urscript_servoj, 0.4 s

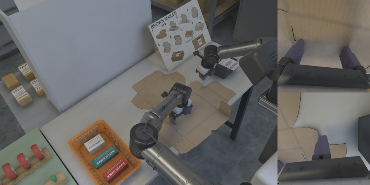R joints 107 41 -119 87 96 -64 43, 627 -277 828, 21 2 -98, 1 -100 -2, 0. L joints 94 12 -101 87 94 -80 74, 530 -16 795, 0 0 -100, 0 -100 0, 93. Torso joints 149. Base. Camera 16 496 1743, 60 -35 -72, -60 -79 -12
servoj([1.8688, 0.7203, -2.0730, 1.5137, 1.6842, -1.1229, 0.7454]) # right
rq_move(255) # right
servoj([1.6332, 0.2118, -1.7685, 1.5181, 1.6443, -1.3897, 1.2968]) # left
rq_move(3) # left
set_torso([0.149])
set_base([0.000, 0.000, 0.0000])

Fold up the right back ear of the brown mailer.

servoj([1.8602, 0.7234, -2.0718, 1.5189, 1.6778, -1.1123, 0.7508]) # right
servoj([1.6169, 0.2108, -1.7806, 1.5121, 1.6310, -1.3755, 1.2938]) # left
rq_move(1) # left
set_torso([0.147])
set_base([0.000, 0.000, -0.0003])
